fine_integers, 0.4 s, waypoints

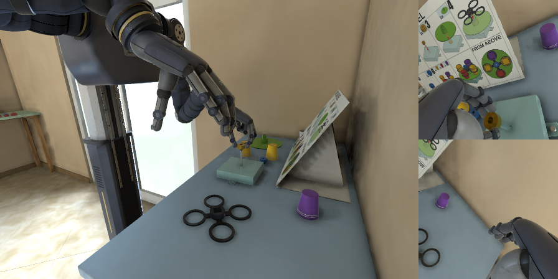R 460 -240 264, 0 0 -100, 97 26 0, 96, tips 15 -12 123, 21 106 124, 4 106 125, -13 107 122, -28 104 102. L 418 113 112, 1 -1 -100, -92 -39 0, 21, tips 14 -30 124, 23 -66 125, 6 -66 124, -10 -43 56, -22 -41 51. Base. Camera 634 -495 336, -46 83 -30, 88 47 -4
46002,-23992,26361,19136,24914,23,9600,1495,-1205,12306,2110,10565,12424,396,10633,12532,-1254,10668,12163,-2815,10436,10223,41829,11327,11231,26212,-17268,170,2122,1432,-2971,12379,2328,-6589,12503,583,-6597,12435,-986,-4307,5580,-2153,-4142,5111,0,0,0

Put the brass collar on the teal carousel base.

46004,-23962,26367,19134,24913,23,9600,1492,-1200,12307,2112,10562,12425,393,10631,12533,-1256,10666,12164,-2816,10434,10224,41901,11355,10318,25991,-17611,196,539,1507,-4099,12071,2240,-6007,12292,579,-6082,12243,-999,-4337,5556,-2100,-4044,5202,-1,0,5
